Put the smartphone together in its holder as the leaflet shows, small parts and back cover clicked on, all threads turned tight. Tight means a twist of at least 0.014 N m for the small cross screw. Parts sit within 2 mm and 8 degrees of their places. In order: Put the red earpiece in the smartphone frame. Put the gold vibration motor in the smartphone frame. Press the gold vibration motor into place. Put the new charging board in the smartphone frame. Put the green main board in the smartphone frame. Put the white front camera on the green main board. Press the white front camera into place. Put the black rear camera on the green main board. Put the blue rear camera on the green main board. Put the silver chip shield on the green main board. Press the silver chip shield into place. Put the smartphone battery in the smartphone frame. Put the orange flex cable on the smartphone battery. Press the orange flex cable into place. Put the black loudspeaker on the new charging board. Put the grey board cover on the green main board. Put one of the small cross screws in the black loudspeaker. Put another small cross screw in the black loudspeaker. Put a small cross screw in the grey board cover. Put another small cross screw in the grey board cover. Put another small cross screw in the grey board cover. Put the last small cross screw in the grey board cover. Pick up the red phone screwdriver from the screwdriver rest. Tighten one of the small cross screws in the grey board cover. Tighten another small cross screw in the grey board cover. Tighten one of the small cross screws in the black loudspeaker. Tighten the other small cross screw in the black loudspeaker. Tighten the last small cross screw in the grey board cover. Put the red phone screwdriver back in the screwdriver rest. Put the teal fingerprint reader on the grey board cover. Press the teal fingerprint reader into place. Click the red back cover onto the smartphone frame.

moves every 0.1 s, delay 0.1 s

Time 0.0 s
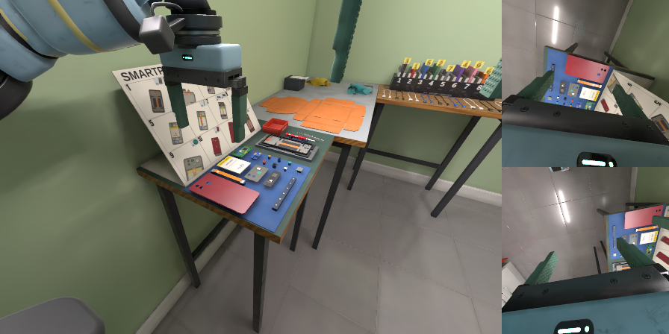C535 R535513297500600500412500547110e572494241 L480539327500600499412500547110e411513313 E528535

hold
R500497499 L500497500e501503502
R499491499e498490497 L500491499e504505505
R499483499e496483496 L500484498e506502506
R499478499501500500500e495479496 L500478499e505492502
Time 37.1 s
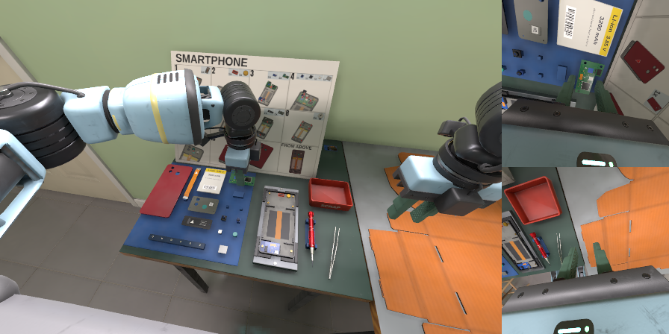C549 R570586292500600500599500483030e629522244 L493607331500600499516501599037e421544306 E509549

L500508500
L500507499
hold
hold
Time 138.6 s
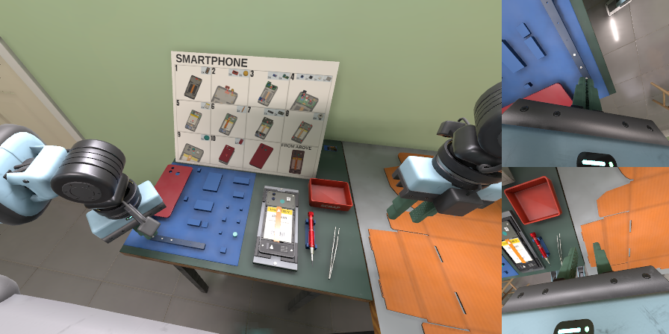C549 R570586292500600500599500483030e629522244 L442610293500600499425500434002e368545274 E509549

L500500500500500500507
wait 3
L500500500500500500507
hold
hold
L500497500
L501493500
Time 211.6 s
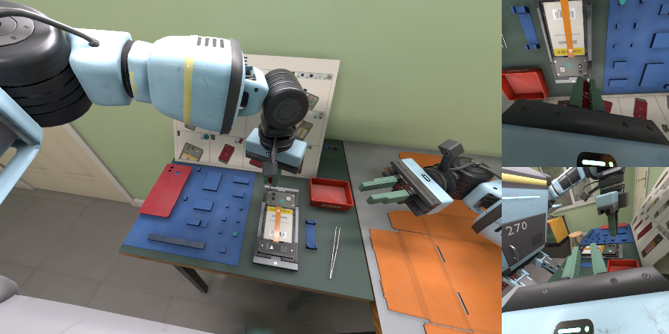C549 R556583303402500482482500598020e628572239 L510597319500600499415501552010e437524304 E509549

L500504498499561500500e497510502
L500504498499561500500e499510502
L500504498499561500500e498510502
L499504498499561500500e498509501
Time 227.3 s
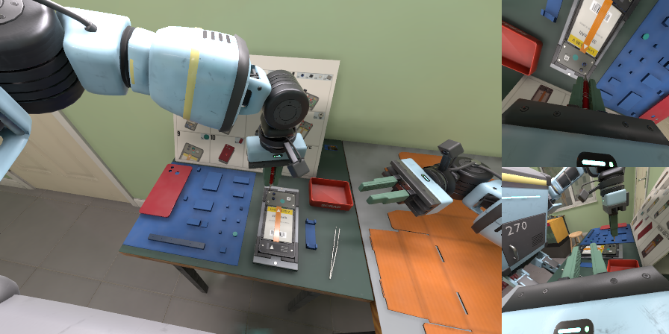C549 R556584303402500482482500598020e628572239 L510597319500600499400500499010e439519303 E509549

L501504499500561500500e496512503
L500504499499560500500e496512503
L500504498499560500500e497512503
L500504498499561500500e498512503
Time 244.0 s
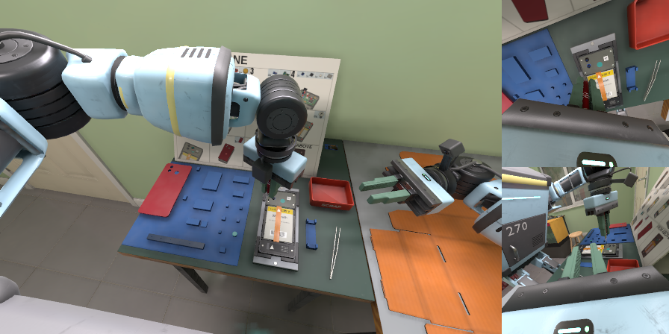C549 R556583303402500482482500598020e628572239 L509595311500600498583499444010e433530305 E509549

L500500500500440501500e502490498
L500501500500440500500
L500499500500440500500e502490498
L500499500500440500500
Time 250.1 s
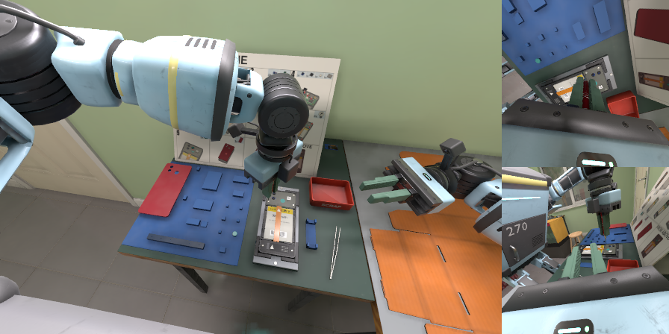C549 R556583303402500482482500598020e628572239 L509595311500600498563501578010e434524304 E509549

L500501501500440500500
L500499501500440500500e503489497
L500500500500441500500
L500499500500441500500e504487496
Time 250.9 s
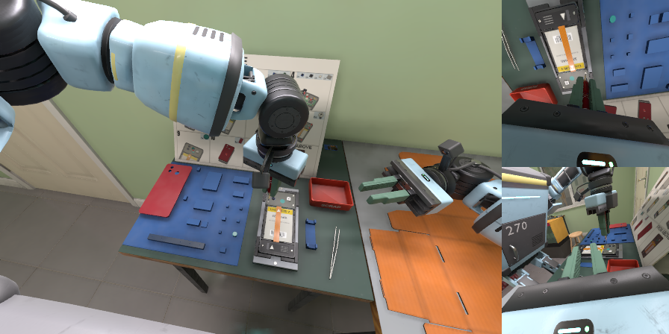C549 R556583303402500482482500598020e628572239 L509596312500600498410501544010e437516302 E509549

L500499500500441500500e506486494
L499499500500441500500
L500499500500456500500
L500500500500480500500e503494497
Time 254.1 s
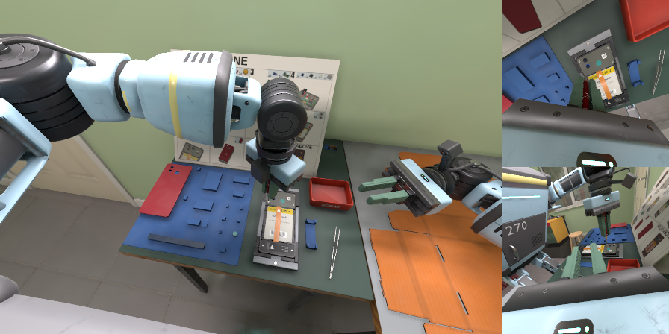C549 R556584303402500482482500598020e628572239 L509597312499600499558500419010e433531306 E509549

L500500499499527499500
L500498499499500499500
L500497500500471500500
L500498500500451501500e502492499
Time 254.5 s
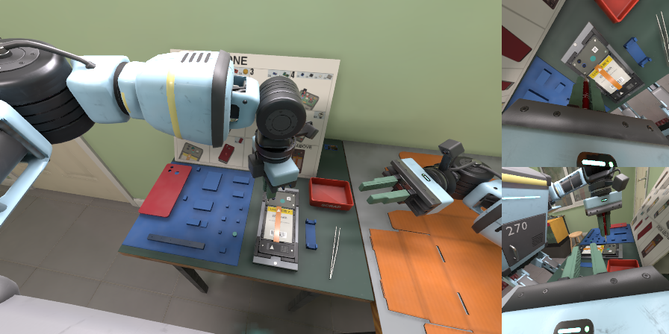C549 R556583303402500482482500598020e628572239 L509596311500600498538498408010e433532306 E509549

L500499500500444501500
L500500500500443500500e501493500
L501500499500442500500
L500499499500441501500e503494499
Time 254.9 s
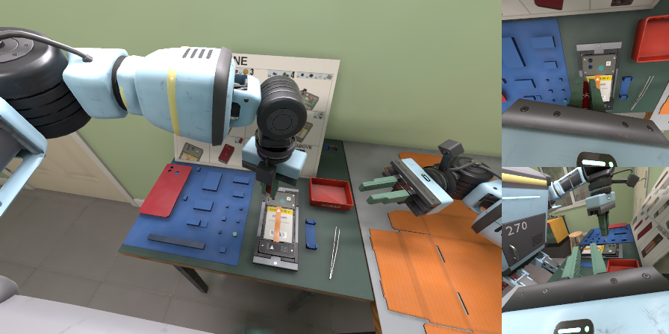C549 R556583303402500482482500598020e628572239 L509596311500600498594499466010e433529305 E509549

L500499500500441501500e501490498
L501500501501440500500
L500500500500440500500e503494499
L500499500500440500500
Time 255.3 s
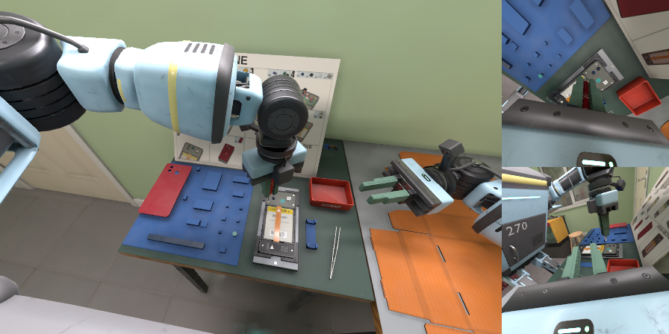C549 R556583303402500482482500598020e628572239 L509596311500600499585501552010e434526305 E509549

L500500500500440500500e503491498
L500501500500441501500
L501499501500440500500e505488497
L501499501500440500500
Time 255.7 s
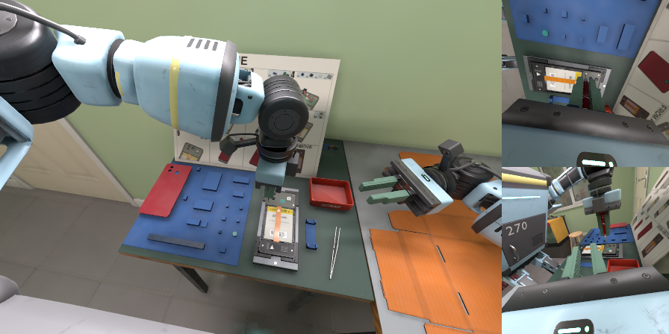C549 R556583303402500482482500598020e628572239 L509596311500600498512502599010e435523304 E509549

L500499500500440500500
L499500500500440500500e503490497
L499500501500441500500
L500499501500440500500e504488496
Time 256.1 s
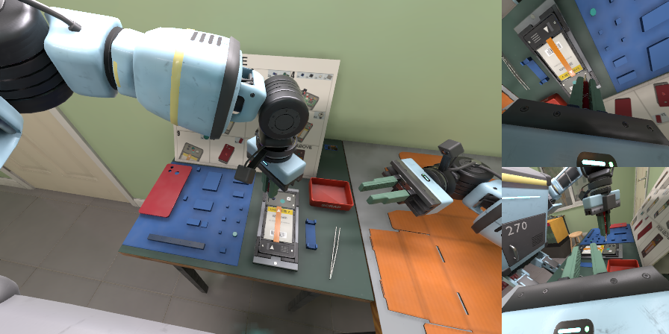C549 R556583303402500482482500598020e628572239 L509596311500600499430501571010e436518303 E509549

L500499500500440500500
L500499500500440500500e506487495
L500500500500441500500e506485494
L500499501500446500500
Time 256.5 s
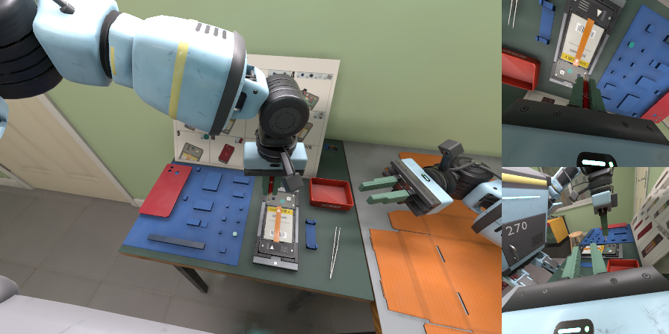C549 R556583303402500482482500598020e628572239 L509596311500600498401500489010e438513301 E509549

L500499501500468500500
L500500500500489500500
hold
hold
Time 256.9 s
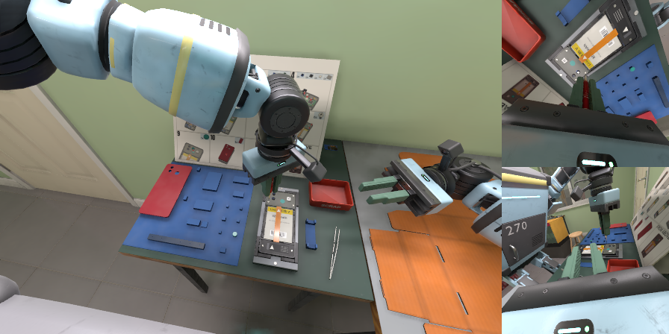C549 R556584303402500482482500598020e628572239 L509596312500600498413499451010e440510300 E509549

L500505500
L500508500500504500500
L500506500500525500500e499505502
L500504500500547500500e496510504
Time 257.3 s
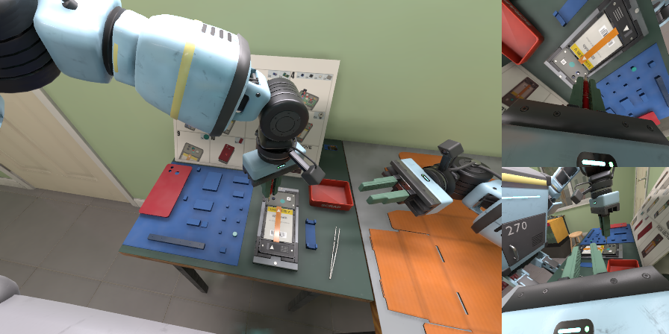C549 R556584303402500482482500598020e628572239 L509597312500600499406499465010e440512300 E509549

L500504500500558500500e494515506
L500504500499560500500e494516506
L500504500499561500500e495514505
L500504499500561500500e495512504
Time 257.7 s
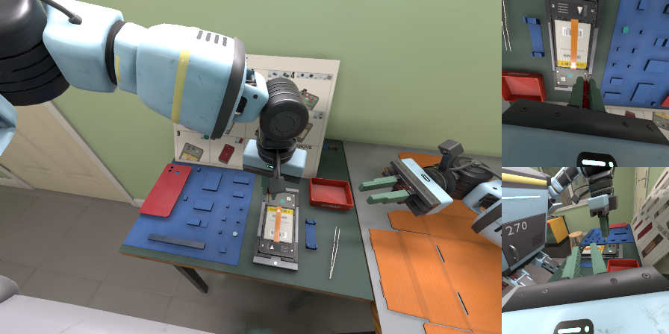C549 R556583303402500482482500598020e628572239 L509597312500600498413501550010e437517302 E509549

L500504499500561500500e496513504
L500504499499560500500e495514504
L500504499499560500500e496514504
L500504499499561500500e498511503
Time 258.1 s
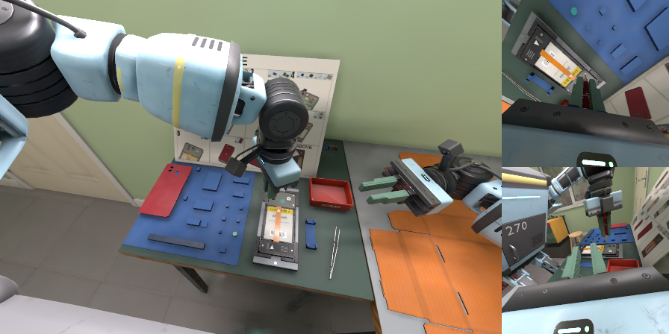C549 R556583303402500482482500598020e628572239 L509597312500600499474501596010e436520303 E509549

L500504499499561500500e496509502
L499504499499561500500e496510502
L499504498499561500500e496510502
L499504498499561500500e498512503
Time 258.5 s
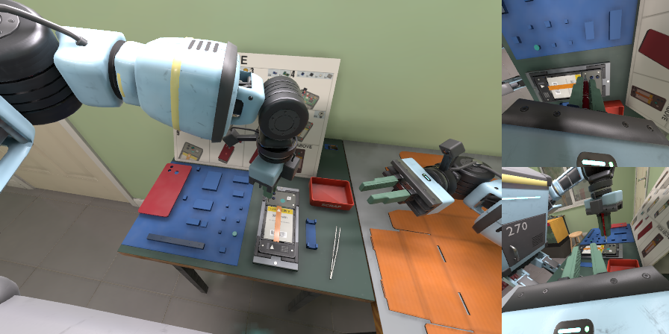C549 R556583303402500482482500598020e628572239 L509596311500600499559501580010e435523304 E509549

L499504498499560500500e497510502
L500504499499560500500e497510502
L500504500500561500500e498510502
L500504500499561499500e498507501
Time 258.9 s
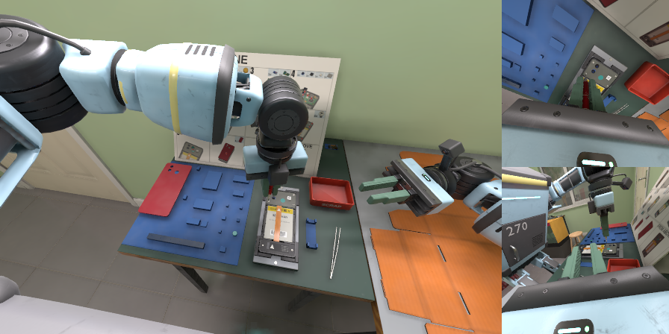C549 R556583303402500482482500598020e628572239 L509596311499600499600501504010e434527305 E509549

L499504500499559499500e496507501
L500504500500558499500e497508501
L500504500500558500500e498508501
L500504500500556500500e499507501
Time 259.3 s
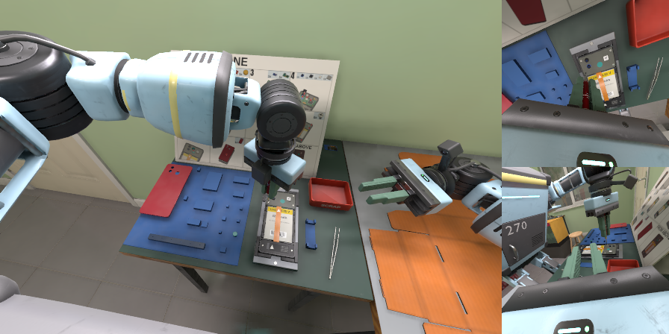C549 R556584303402500482482500598020e628572240 L509598312500600499558499419010e433531306 E509549

L500501500499538500500
L500498499
L501497499500485500500
L500498499500459500500e499494499
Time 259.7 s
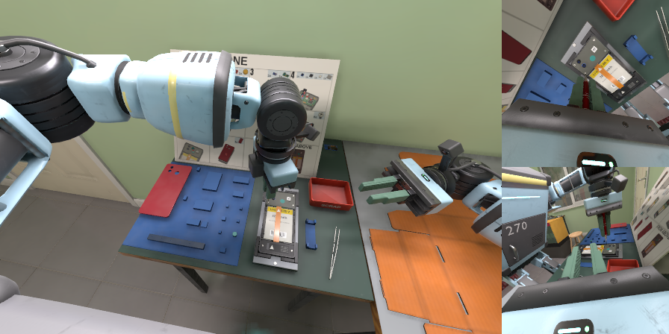C549 R556583303402500482482500598020e628572239 L508596311500600498532498405010e433531306 E509549

L500499500500446500500
L500499500500443500500
Re501501500 L500500500500442500500e502494499
L500499500500441500500
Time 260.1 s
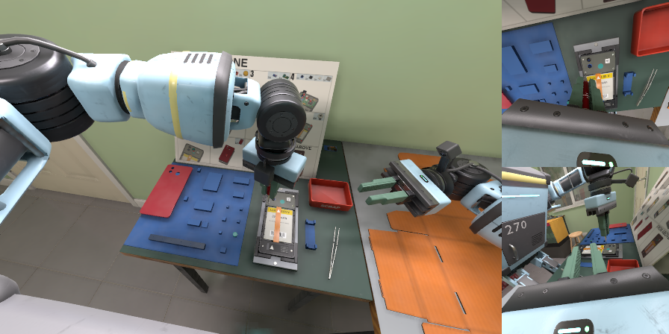C549 R556584303402500482482500598020e628572239 L509597311500600498590499456010e433531306 E509549

Re501501500 L500499499500441501500e503491498
L501499500500441501500
L501500500500440501500e502491498
L500500500500440500500
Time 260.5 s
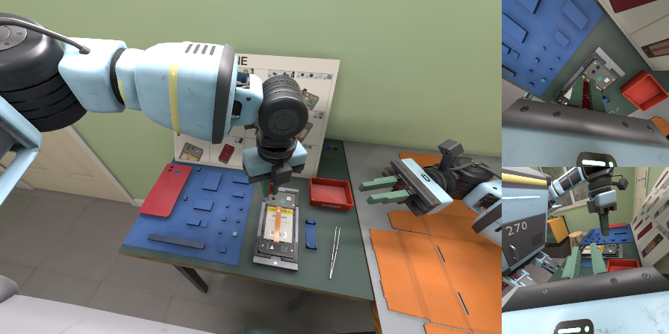C549 R556583303402500482482500598020e628572239 L509596311500600498591501542010e434526305 E509549

L500500501500440500500e502491498
L500499501500440500500
L501499500500441500500e503489497
L500500500500441500500
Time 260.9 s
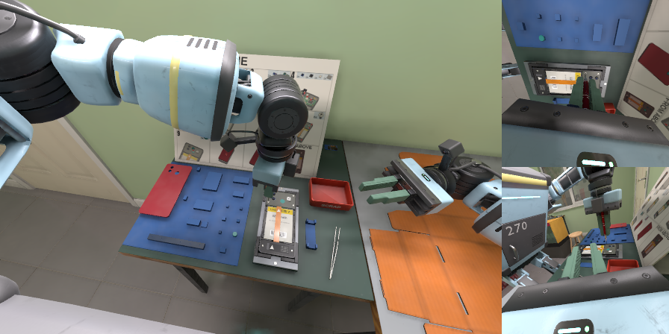C549 R556583303402500482482500598020e628572239 L509596311500600498523502597010e435523304 E509549

L500500500500440500500e504489497
L500500501500440500500
L500499501500440500500e505490497
L500500500500440500500e505489496
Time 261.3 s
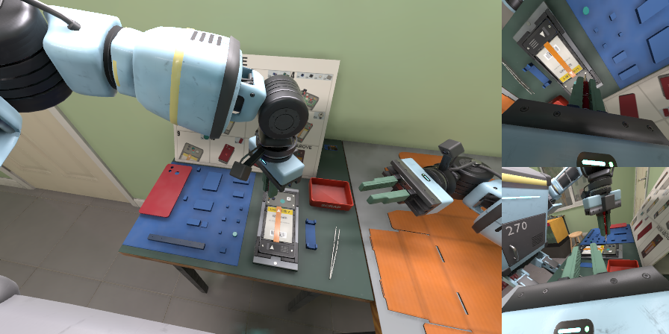C549 R556584303402500482482500598020e628572239 L509596312500600499430501571010e437517302 E509549

L500499500500440500500e505486495
L499500500500441500500
L500499501500441500500e506486494
L500500500499440500500
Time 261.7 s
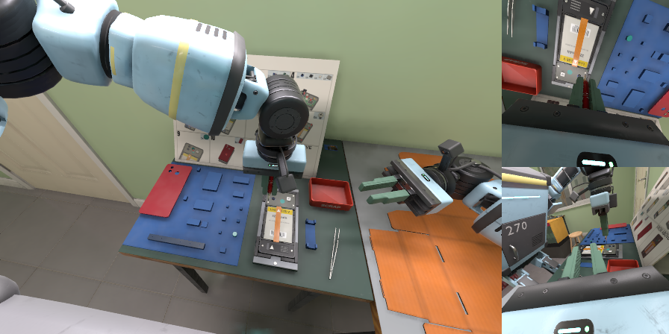C549 R556584303402500482482500598020e628572239 L509596311500600499400500501010e438513301 E509549

L500499501500455500500
L499499501500480500500
hold
L500500500
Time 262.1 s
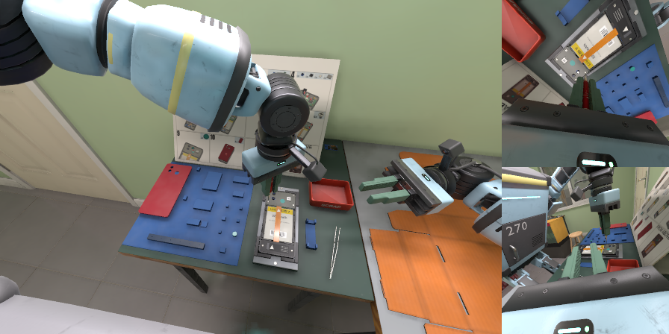C549 R556583303402500482482500598020e628572239 L509595312500600498413499451010e440509299 E509549

hold
L500503500e502498499
L500507500
L500507500500515500500
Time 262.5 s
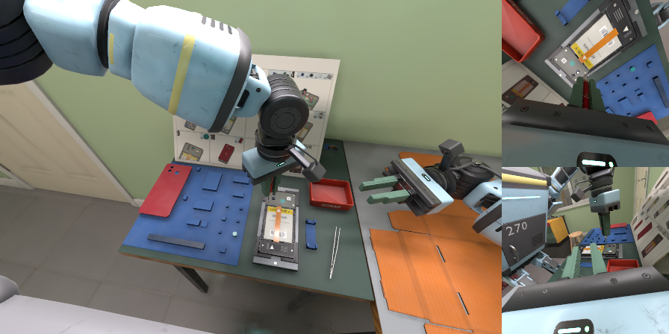C549 R556583303402500482482500598020e628572239 L509596312500600498412499452010e440509299 E509549

L500504499500540500500
L500504499500555500500e494514506
L500504499500560500500e495512505
L500504499499561500500e495513505
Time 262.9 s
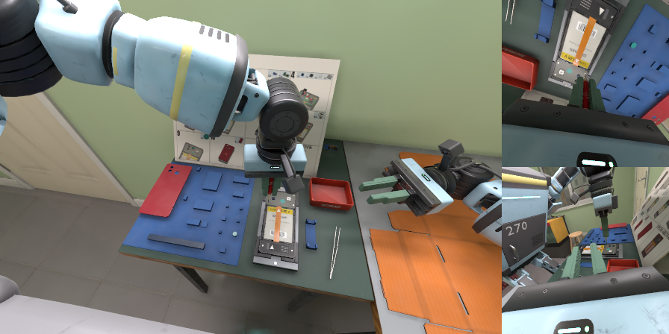C549 R556583303402500482482500598020e628572239 L509597312500600499400500509010e439512301 E509549

L500504499499561500500e495514505
L500504499499560500500e495515505
L500504498499560500500e496515505
L500504498499561500500e496513504
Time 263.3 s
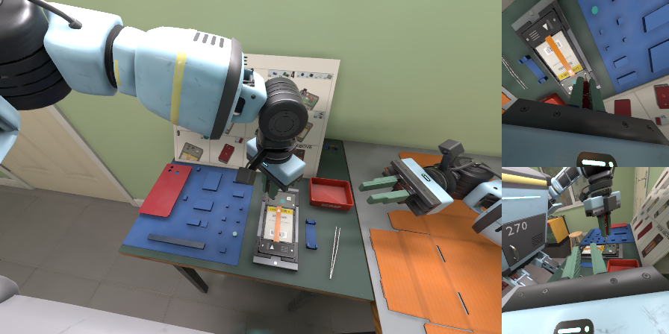C549 R556583303402500482482500598020e628572239 L509597312500600499445501584010e437517303 E509549

L500504498499561500500e498514504
L499504498499561500500e496512503
L499504499499560500500e498512503
L499504499500560500500e497512503
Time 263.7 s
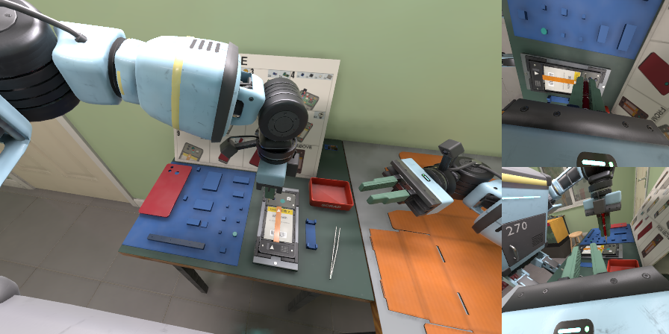C549 R556583303402500482482500598020e628571239 L509596311500600499532501595010e435522304 E509549

L499504499500561500500e498512503
L499504499499561500500e497510502
L499504499499561500500e499510502
L499504499500560500500e499510502
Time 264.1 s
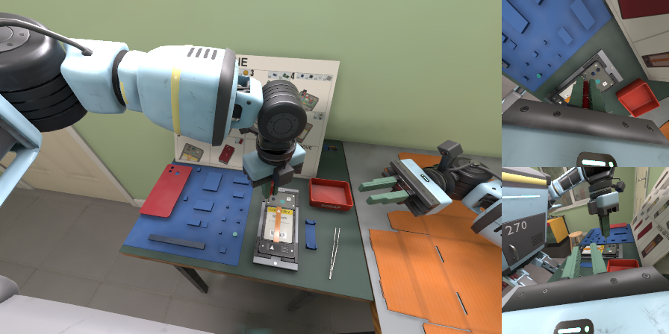C549 R556584303402500482482500598020e628571239 L509597312500600499594500534010e434526305 E509549

L499504499500560500500e499509502
L499504499499560500500e499508502
L499504499499559500500e498508501
L500504499499558500500e498507501
